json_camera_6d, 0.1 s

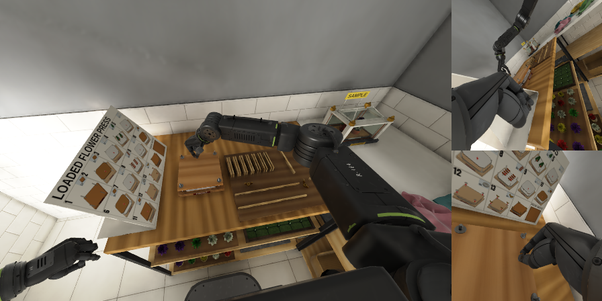R -129 21 633, 1 70 71, -88 -34 34, 0, tips 13 31 104, 14 41 105, 6 37 53, -9 36 47, -18 35 43. L -350 287 404, 30 46 84, -71 69 -13, 0, tips 17 -37 68, 15 -40 104, 5 -37 63, -9 -34 56, -19 -33 51. Base. Head -10 46. Camera 1397, 0 -70 -72
{"right": {"position": [-0.129, 0.021, 0.633], "rotation": [-0.481, 0.627, -0.613, -0.877, -0.338, 0.342], "gripper": 0.000, "thumb": [0.013, 0.031, 0.104], "index": [0.014, 0.041, 0.105], "middle": [0.006, 0.037, 0.053], "ring": [-0.009, 0.036, 0.047], "little": [-0.018, 0.035, 0.043]}, "left": {"position": [-0.350, 0.287, 0.404], "rotation": [0.638, 0.555, -0.534, -0.711, 0.692, -0.129], "gripper": 0.000, "thumb": [0.017, -0.037, 0.068], "index": [0.015, -0.040, 0.104], "middle": [0.005, -0.037, 0.063], "ring": [-0.009, -0.034, 0.056], "little": [-0.019, -0.033, 0.051]}, "base": [0.000, 0.000, 0.000], "head": [-0.171, 0.798]}

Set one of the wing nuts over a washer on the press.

{"right": {"position": [-0.184, 0.015, 0.651], "rotation": [-0.410, 0.654, -0.635, -0.912, -0.295, 0.285], "gripper": 0.000, "thumb": [0.016, 0.045, 0.099], "index": [0.015, 0.036, 0.102], "middle": [0.006, 0.038, 0.053], "ring": [-0.009, 0.036, 0.047], "little": [-0.018, 0.035, 0.043]}, "left": {"position": [-0.350, 0.287, 0.404], "rotation": [0.637, 0.556, -0.534, -0.711, 0.692, -0.128], "gripper": 0.001, "thumb": [0.017, -0.037, 0.068], "index": [0.015, -0.040, 0.105], "middle": [0.005, -0.037, 0.063], "ring": [-0.009, -0.034, 0.056], "little": [-0.019, -0.033, 0.051]}, "base": [0.000, 0.000, 0.000], "head": [-0.170, 0.798]}
